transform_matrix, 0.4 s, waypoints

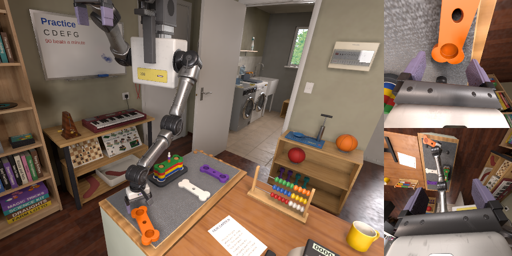R 569 100 818, 0 0 -100, 0 -100 0, 94. L 548 212 62, 0 0 -100, 81 -59 0, 87. Base. Camera 1116 670 763, -86 -33 -39, -38 92 6
right matrix: 1.000 -0.001 0.000 0.569 -0.001 -1.000 0.001 0.100 0.000 -0.001 -1.000 0.818; gripper: 0.094
left matrix: 0.591 0.806 0.001 0.548 0.806 -0.591 0.002 0.212 0.002 0.000 -1.000 0.062; gripper: 0.087
base: 0.000 0.000 0.000

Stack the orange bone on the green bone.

left matrix: 0.592 0.806 0.001 0.547 0.806 -0.592 0.002 0.212 0.002 0.000 -1.000 0.025
